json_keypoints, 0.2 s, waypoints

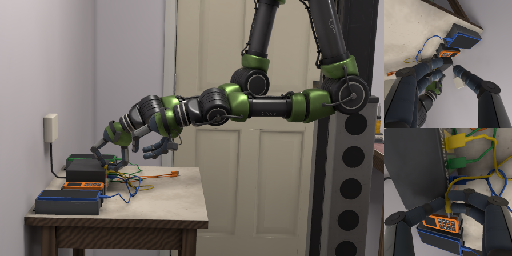R 591 -82 893, 34 -3 -94, -94 5 -34, 5, tips 0 -12 129, 12 9 130, -12 10 131. L 467 181 1012, 57 -44 -70, 81 45 37, 17, tips 0 17 146, 12 -16 147, -12 -17 147. Base. Camera 393 1727 1347, -4 -98 -17, -100 3 3
{"right": {"points": [550.9, -77.9, 1006.2, 603.1, -82.4, 897.5, 579.7, -81.3, 889.1], "thumb": [0.0, -12.3, 129.1], "index": [11.5, 8.8, 129.7], "middle": [-11.5, 10.5, 130.8]}, "left": {"points": [399.2, 234.3, 1095.6, 482.1, 189.8, 1018.9, 452.2, 173.1, 1005.1], "thumb": [0.0, 17.5, 145.5], "index": [11.5, -16.5, 146.6], "middle": [-11.5, -16.6, 146.6]}, "base": [0.0, 0.0, 0.000]}

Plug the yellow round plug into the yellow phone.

{"right": {"points": [550.1, -79.2, 1004.5, 605.1, -82.9, 897.0, 578.6, -81.9, 887.1], "thumb": [0.0, -12.5, 128.7], "index": [11.5, 12.4, 130.4], "middle": [-11.5, 12.5, 130.7]}, "left": {"points": [399.3, 234.2, 1095.5, 482.1, 189.6, 1018.8, 452.5, 173.1, 1005.1], "thumb": [0.0, 17.6, 145.5], "index": [11.5, -16.6, 146.5], "middle": [-11.5, -16.7, 146.5]}, "base": [0.1, 0.0, 0.000]}
